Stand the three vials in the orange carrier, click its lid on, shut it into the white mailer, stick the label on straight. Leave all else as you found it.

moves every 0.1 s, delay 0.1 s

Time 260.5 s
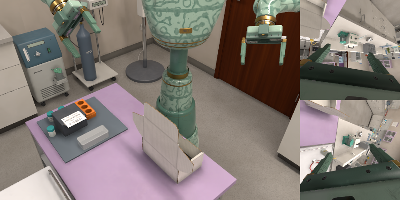C538 R452599447558557441565424490110e409585548 L593620452480562424589479460110e660593539

hold
hold
R495510509501497503500
R491521518502493507494
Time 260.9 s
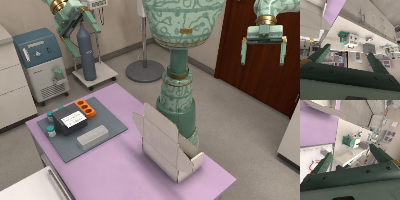C538 R452599447558557442565425490110e408584549 L593620452480562424589479460110e660593539

R487531526502490510500
R484539531503488512495
R483542533503488512500
R482542534504487513497
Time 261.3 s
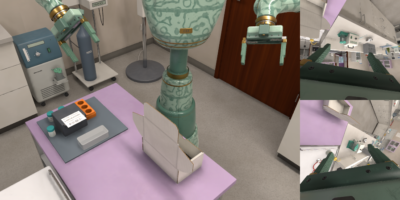C538 R447611457556566451575434497100e406581555 L593620452480562424589479459110e660592539

R482542534504487513500
R482542534504487513496
R481542534504487513500
R481542534504487513497
